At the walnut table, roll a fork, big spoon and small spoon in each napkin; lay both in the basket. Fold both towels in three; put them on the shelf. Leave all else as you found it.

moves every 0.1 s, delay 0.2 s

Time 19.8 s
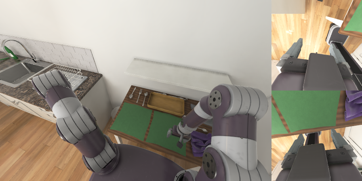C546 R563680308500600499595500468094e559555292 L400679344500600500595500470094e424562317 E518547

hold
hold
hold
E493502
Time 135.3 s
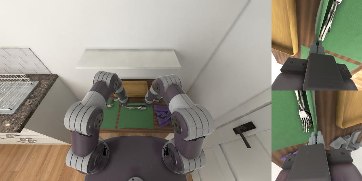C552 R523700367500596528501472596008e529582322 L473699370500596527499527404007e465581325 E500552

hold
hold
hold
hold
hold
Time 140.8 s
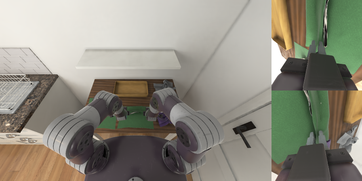C552 R523708352500585553500447585018e527591310 L472707354500585553499553415012e466591306 E500552

hold
hold
R500499499500500500506 L500499499501500500509
hold
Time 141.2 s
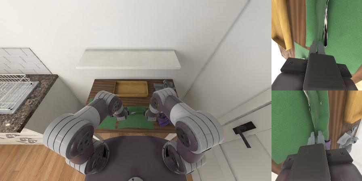C552 R523708352500585553500447585012e527591310 L472707354500585553499553415008e466591306 E500552

hold
hold
R500500499500500500508 L500500499500500500509
hold
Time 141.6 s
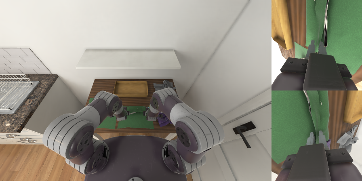C552 R523708352500585553500447585018e527591310 L473707354500584554499554416017e466592306 E500552

hold
hold
R500496498 L500496497499500500500
R500493496 L500493495
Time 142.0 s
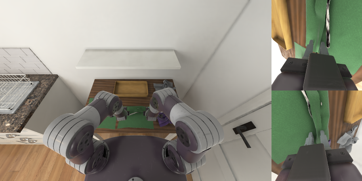C552 R523708352500585553500447585026e527591310 L473707354500584554499554416026e466592306 E500552

R500490492499500500500 L500490493499499500500
R500487491498501500500 L500487491497499500500
R500484489497501500500 L500484489496500500500
R500482488496500500500 L500483488496500500500
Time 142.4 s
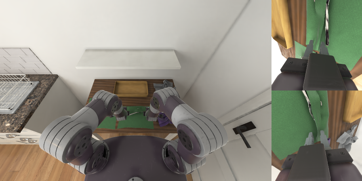C552 R523705349500586552500448586026e527588308 L472704352500585552500552415026e466589305 E500552

R500482487495500500500 L500483487494500500500
R500482487494500500500 L501482487493500500500
R500484488493500500500 L500484488494500500500
R500486490494500500500 L500486490494500500500
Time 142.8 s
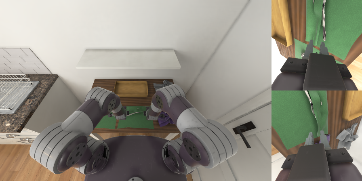C552 R523698345500589546501454589026e528580305 L472697347500589545500545411026e465580302 E500552

R500490492495500500500 L500489493495500500500
R500493495 L500493495497500500500
R500496497498500500500 L500497497498500500500
hold
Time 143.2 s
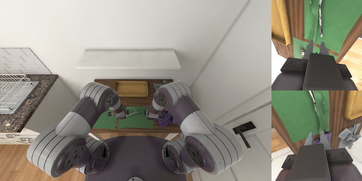C552 R523692341500592539501461592026e529572302 L473691343500592538500538408026e464573301 E500552

hold
R500500500499500499500 L501499500499499501500
R500501500498500499500 L501500500498499501497
R500502501496500498500 L502501501496500502500
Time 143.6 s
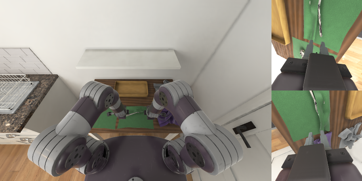C552 R523692341500593537501463593026e529571302 L473691343500593537500537407026e464572301 E500552

R500502501494500497500 L503501501494500502497
R500502501493500497500 L504502501493499503500
R500503501492501497500 L505503502492499503496
R501503500492501497500 L505503502492499503500
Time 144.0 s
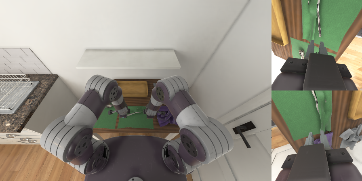C552 R523693341503595531500469595026e527571307 L474691343497595530500530405020e467570307 E500552

R500503499492501498500 L505503501492499502496
R500503498492500498500 L506504499492500501500
R500503496492500499500 L506505498493500501500
L504503499496500500500
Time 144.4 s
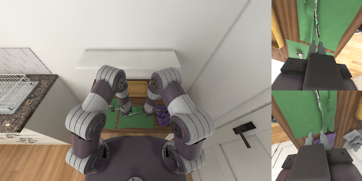C552 R523694341508598518500482598026e523569317 L476693343493598517500517402012e474569319 E500552

Le500502501
hold
hold
L500499500500500500500
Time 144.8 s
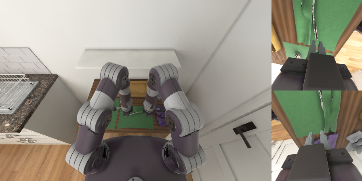C552 R523694340508599513500487599026e522569321 L477694343492599512500512401012e476569323 E500552

L500500500
R500500499
R500500498499500500500 L500500499500500500497
R500500496497500500500 L503502497497500499500e500503503
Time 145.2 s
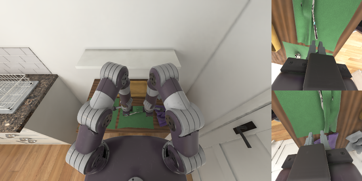C552 R523694340508599513500487599026e522569322 L477694343492599512500512401012e476569324 E500552

R500502493494500501500 L505506496493500499497e499509501
R500503491492500501500e501501508 L506510495492500498500e501510507
R499504489492500502500e501502501 L507512493492500497500e503511514
R498504487493499503500 L506513494494500497500
